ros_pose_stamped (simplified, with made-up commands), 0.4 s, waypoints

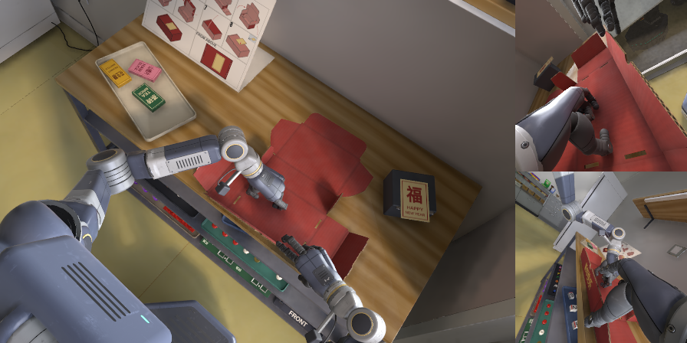R 417 -111 893, 15 50 -85, 20 83 53, 91, tips 14 -6 124, 24 100 126, 6 100 125, -10 40 66, -22 39 60. L 518 51 819, 1 -1 -100, -23 97 -1, 27, tips 16 -18 106, 16 -76 107, 6 -44 74, -10 -40 66, -21 -39 59. Base. Camera 121 -151 1889, 38 23 -89, 65 -76 8
right_pose: {position: {x: 0.4170, y: -0.1109, z: 0.8932}, orientation: {x: 0.119, y: 0.955, z: 0.270, w: 0.044}}
right_gripper: {position: 0.0909}
right_thumb: {thumb_x: 0.0140, thumb_y: -0.0059, thumb_z: 0.1244}
right_index: {index_x: 0.0235, index_y: 0.0995, index_z: 0.1263}
right_middle: {middle_x: 0.0060, middle_y: 0.1004, middle_z: 0.1254}
right_ring: {ring_x: -0.0097, ring_y: 0.0404, ring_z: 0.0660}
right_little: {little_x: -0.0216, little_y: 0.0390, little_z: 0.0599}
left_pose: {position: {x: 0.5181, y: 0.0505, z: 0.8188}, orientation: {x: -0.113, y: 0.994, z: -0.007, w: 0.004}}
left_gripper: {position: 0.0266}
left_thumb: {thumb_x: 0.0160, thumb_y: -0.0180, thumb_z: 0.1064}
left_index: {index_x: 0.0162, index_y: -0.0756, index_z: 0.1075}
left_middle: {middle_x: 0.0063, middle_y: -0.0436, middle_z: 0.0741}
left_ring: {ring_x: -0.0097, ring_y: -0.0398, ring_z: 0.0664}
left_little: {little_x: -0.0213, little_y: -0.0390, little_z: 0.0594}
base: {forward: 0.0000, left: 0.0000, turn_left: 0.000}

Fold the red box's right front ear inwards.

right_pose: {position: {x: 0.4176, y: -0.1213, z: 0.8917}, orientation: {x: 0.118, y: 0.954, z: 0.273, w: 0.034}}
right_gripper: {position: 0.0916}
right_thumb: {thumb_x: 0.0148, thumb_y: -0.0065, thumb_z: 0.1244}
right_index: {index_x: 0.0234, index_y: 0.1023, index_z: 0.1256}
right_middle: {middle_x: 0.0059, middle_y: 0.1006, middle_z: 0.1254}
right_little: {little_x: -0.0215, little_y: 0.0391, little_z: 0.0600}
left_pose: {position: {x: 0.5153, y: 0.0514, z: 0.8051}, orientation: {x: -0.109, y: 0.994, z: 0.000, w: 0.000}}
left_gripper: {position: 0.0284}
left_thumb: {thumb_x: 0.0170, thumb_y: -0.0160, thumb_z: 0.1074}
left_index: {index_x: 0.0162, index_y: -0.0755, index_z: 0.1094}
left_middle: {middle_x: 0.0063, middle_y: -0.0436, middle_z: 0.0745}
left_ring: {ring_x: -0.0097, ring_y: -0.0398, ring_z: 0.0665}
left_little: {little_x: -0.0209, little_y: -0.0391, little_z: 0.0590}
base: {forward: -0.0002, left: -0.0002, turn_left: 0.000}
